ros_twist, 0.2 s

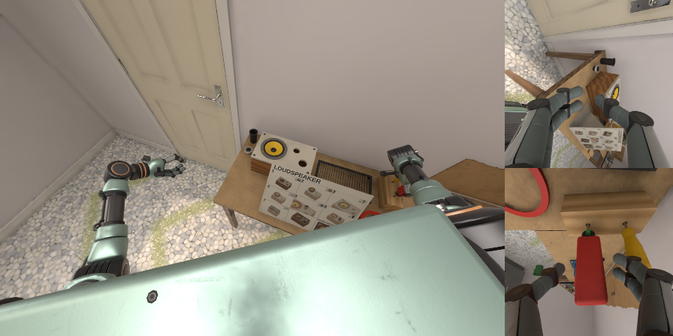R 283 -778 964, -31 -56 -77, 87 -49 0, 70, tips 0 -44 145, 12 43 147, -12 43 147. L 577 208 1031, 41 -68 -61, 32 -52 79, 17, tips 0 17 145, 12 -16 147, -12 -17 147. Base. Camera 120 -16 1670, 50 -11 -86, -21 -98 0

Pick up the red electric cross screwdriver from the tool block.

right_twist: {linear: {x: -0.018, y: -0.044, z: -0.060}, angular: {x: 0.00, y: 0.00, z: 0.00}}
right_gripper: {position: 0.070}
right_thumb: {thumb_x: 0.000, thumb_y: 0.000, thumb_z: 0.000}
right_index: {index_x: 0.000, index_y: 0.000, index_z: 0.000}
right_middle: {middle_x: 0.000, middle_y: 0.000, middle_z: 0.000}
left_twist: {linear: {x: 0.000, y: 0.000, z: 0.000}, angular: {x: 0.00, y: 0.00, z: 0.00}}
left_gripper: {position: 0.016}
left_thumb: {thumb_x: 0.000, thumb_y: 0.000, thumb_z: 0.000}
left_index: {index_x: 0.000, index_y: 0.000, index_z: 0.000}
left_middle: {middle_x: 0.000, middle_y: 0.000, middle_z: 0.000}
cmd_vel: {linear: {x: 0.000, y: 0.000}, angular: {z: 0.00}}
